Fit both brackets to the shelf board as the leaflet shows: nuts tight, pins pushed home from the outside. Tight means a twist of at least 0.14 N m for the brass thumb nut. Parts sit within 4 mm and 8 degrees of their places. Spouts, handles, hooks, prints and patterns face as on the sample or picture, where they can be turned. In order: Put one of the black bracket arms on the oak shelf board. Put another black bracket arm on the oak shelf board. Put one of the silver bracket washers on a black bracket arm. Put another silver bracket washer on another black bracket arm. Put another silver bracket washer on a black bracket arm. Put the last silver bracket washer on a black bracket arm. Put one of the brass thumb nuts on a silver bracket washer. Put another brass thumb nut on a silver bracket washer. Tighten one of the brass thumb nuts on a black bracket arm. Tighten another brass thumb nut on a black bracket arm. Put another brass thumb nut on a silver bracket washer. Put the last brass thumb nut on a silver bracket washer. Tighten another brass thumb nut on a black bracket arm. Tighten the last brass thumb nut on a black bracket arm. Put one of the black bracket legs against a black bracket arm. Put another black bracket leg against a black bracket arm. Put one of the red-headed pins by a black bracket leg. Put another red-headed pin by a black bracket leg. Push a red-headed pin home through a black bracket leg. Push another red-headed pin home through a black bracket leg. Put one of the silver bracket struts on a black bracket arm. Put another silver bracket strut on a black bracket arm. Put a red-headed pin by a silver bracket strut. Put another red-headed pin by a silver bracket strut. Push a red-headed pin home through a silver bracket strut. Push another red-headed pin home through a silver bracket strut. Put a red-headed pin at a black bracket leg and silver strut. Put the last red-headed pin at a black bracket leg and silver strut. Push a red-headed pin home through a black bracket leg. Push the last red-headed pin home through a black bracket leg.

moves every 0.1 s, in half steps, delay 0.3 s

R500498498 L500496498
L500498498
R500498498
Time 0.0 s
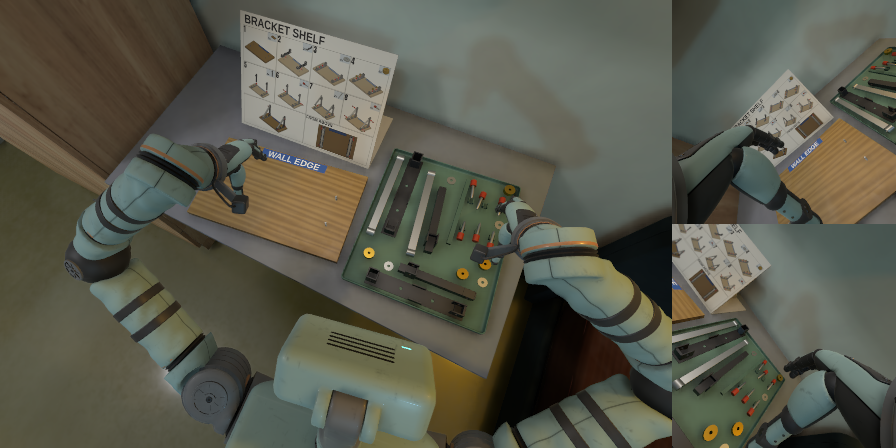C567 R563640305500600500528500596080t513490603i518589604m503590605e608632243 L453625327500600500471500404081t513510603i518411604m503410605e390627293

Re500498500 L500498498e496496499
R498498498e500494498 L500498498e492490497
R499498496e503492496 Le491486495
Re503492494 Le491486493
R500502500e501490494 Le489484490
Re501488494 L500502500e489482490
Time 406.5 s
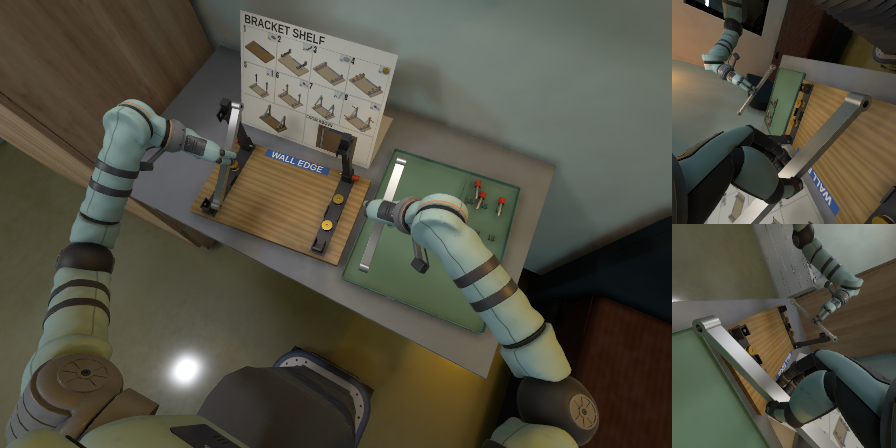C567 R514660324513593535407499538015t513526604i518553605m503554605e565626239 L426660364519589543407502537015t513475604i517447605m503448605e368649297

hold
hold
Rt502513496i499490497
hold
hold
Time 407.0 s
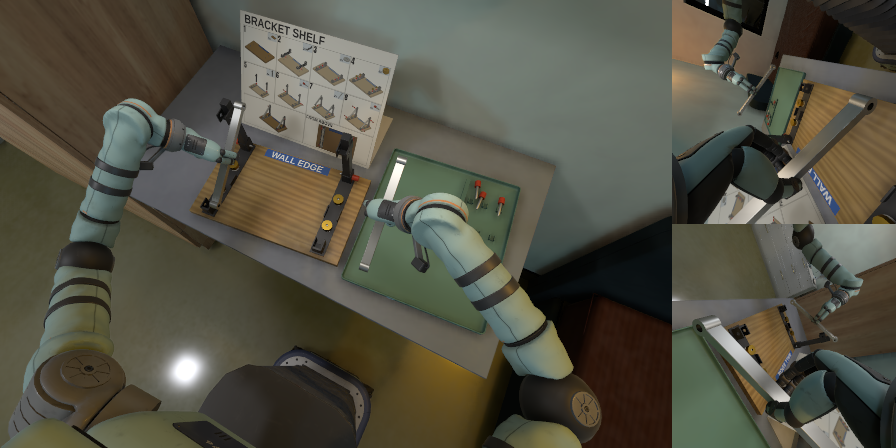C567 R514660324514593535407499538015t513526604i518553605m503554605e565626238 L426659363519588543407502537015t512475604i517447605m504447605e367649297

R482494501507500497500 L486494498506500499500
R457496514515498494500 L471496504515502496500
R435498526523498493500 L458500508519504493500
R422500534530498492500 L454502511524504491500t502487496m500506498
R415500538532496491500 L454504511523502493500
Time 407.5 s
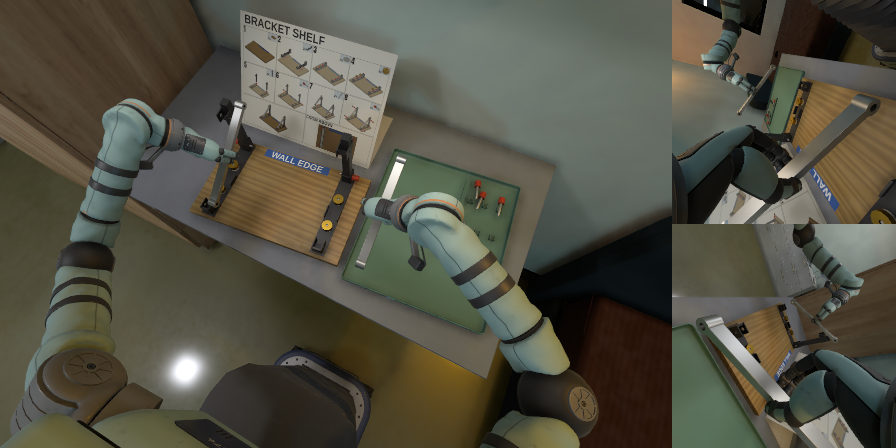C567 R512660326515591538407499538015t514526604i518553605m503553605e565626239 L424660364519587545407501537015t512475604i518447605m504446605e367650297

R415500538530496490500 L458506510521502493500
R431504530528498492500 L473512504515502496500
R446512522521498493500 L488520500508502499500
R470520512513498496500 L498520498
R490524502506500499500 L500512498
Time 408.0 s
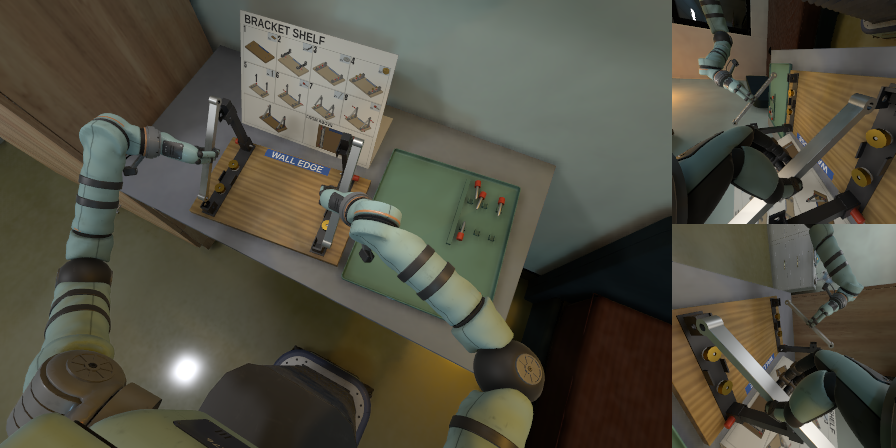C567 R490661337520577560406497534015t514526604i518553605m503553605e553632248 L412662368527575561408500540015t513475604i518447605m504447605e363656290

R501518496 L501504496
R501508496 L501500496
hold
R501498496 L501496496
hold
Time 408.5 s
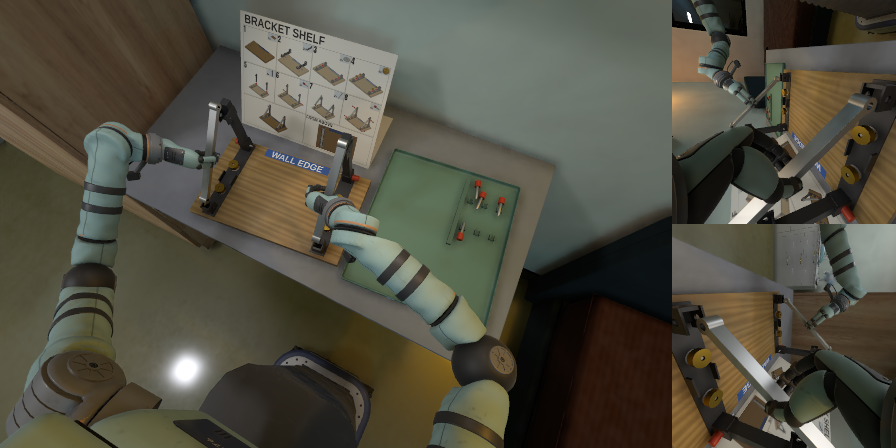C567 R485666340521572567406497534015t514526604i518553605m503553605e547638250 L411666368527573562409499541015t513475604i518447605m504447605e364659288

Rt500513496m501495498
hold
hold
R501496496498496498500 L501496496500498498500
R499496496499492496500 L499496494499496496500
R499496496498494498500
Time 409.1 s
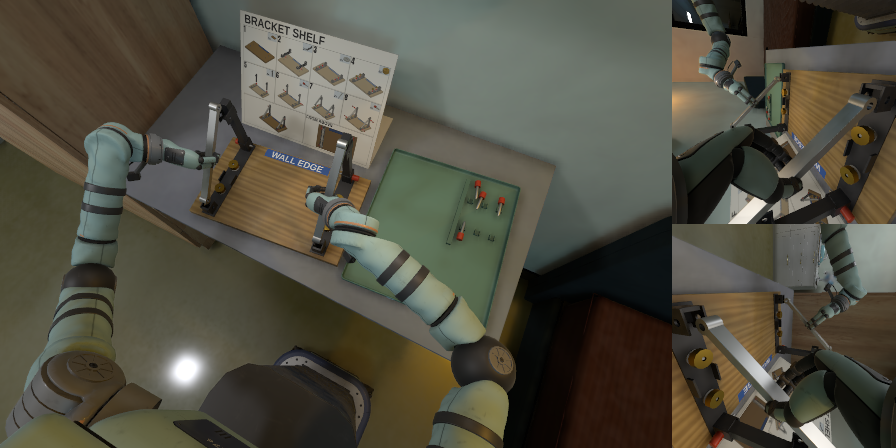C567 R485666340521572567406496534015t514526604i518553605m504553605e547638250 L411667368527574562409499541015t513475604i518447605m504447605e364659288

hold
R501496496500498500500
hold
hold
hold
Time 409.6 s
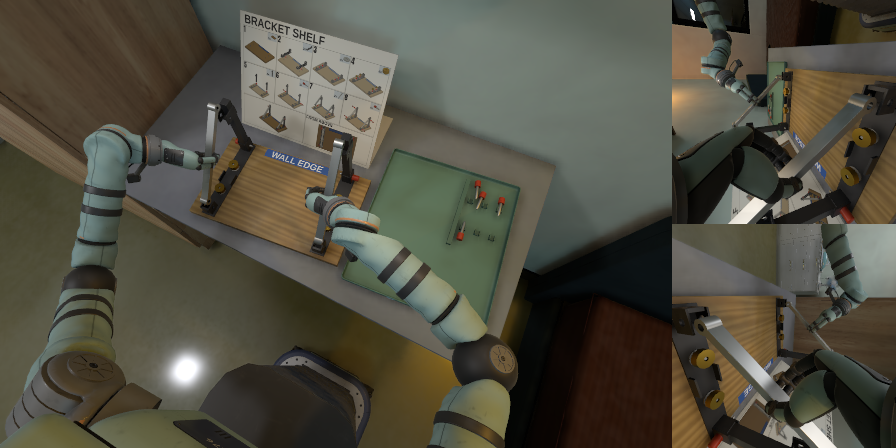C567 R484667339520572566405499530015t514526604i518553605m504553605e547636250 L411667368527573562408501539015t513475604i518447605m504447605e364660287

hold
R501496494502502500500 L501492496
R501498494502502502500 L501490496
R501496496502502502500
hold
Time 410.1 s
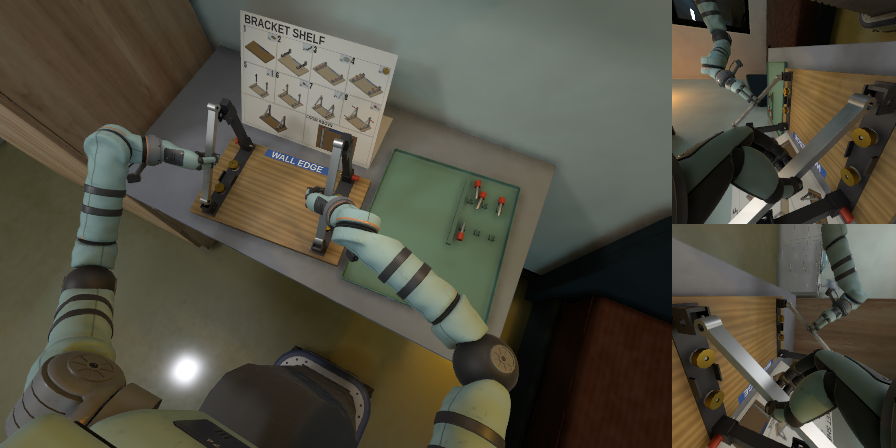C567 R485667339520572567404499529015t514526604i518553605m504553605e547636250 L411667368527573562408501539015t513475604i518447605m504447605e364660287

R501496496
hold
hold
R503502496 L501502496
R503506496 L499508496
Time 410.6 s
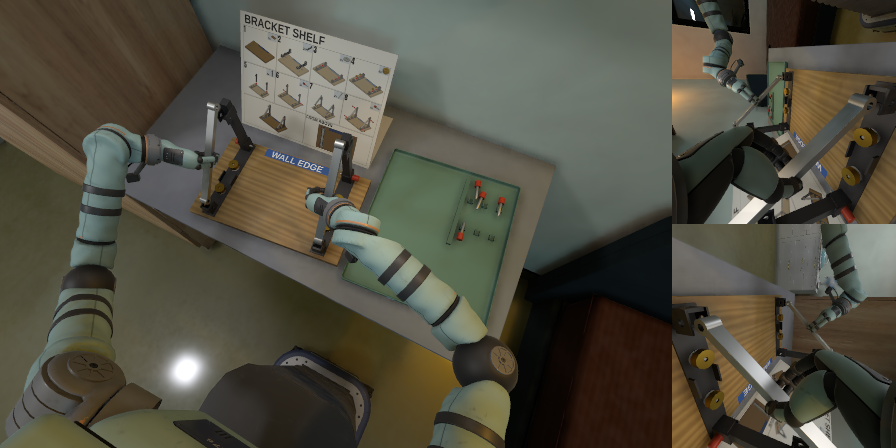C567 R485667339520572567405497531015t514526604i518553605m504553605e547637250 L411666368527573562408501539015t513475604i518447605m504447605e364660287

R501506496 L499506496
R499502496 L501502496
R496500497 L505500497500500502500
L505500497
R499500496 L503500496
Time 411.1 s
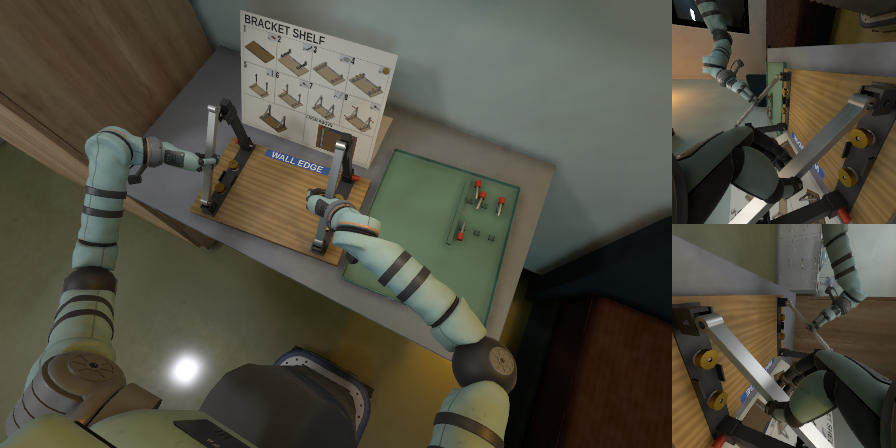C567 R485669339520572567405497531015t514526604i518553605m504553605e547638249 L411668368527573562408501539015t513475604i518447605m504447605e364661286

R501502496 L501502496
R503506496 L499506496
R503510496 L498508498e512512498
R501508496 L500506498e512510500
R501502496
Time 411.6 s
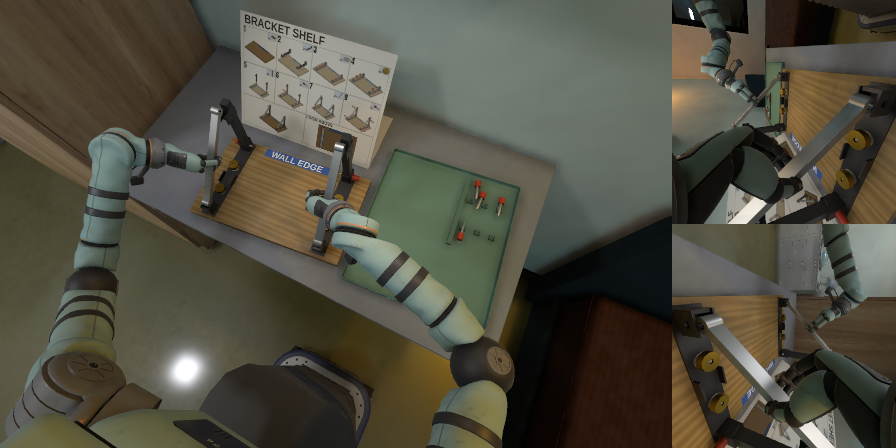C567 R484670339520572567405497531015t513525604i518553605m504553605e547639249 L411670368527574562408500539015t513475604i518447605m504447605e364661286

L501498496
hold
hold
Lm500504499
hold
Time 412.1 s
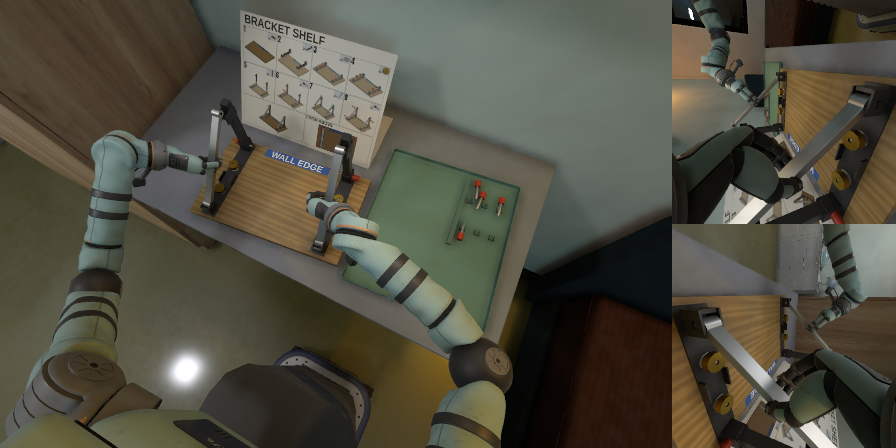C567 R484672339520572567405497531015t514525604i518553605m504553605e546640249 L411672368527574562408500539015t513475604i518447605m504447605e365663286

hold
R504500501495500503500 L502498500496498501500
R505502505491502505500 L503502505491498503500
R503500505491502503500 L503500505493500503500
R502498500494500501500 L504496501498502502500
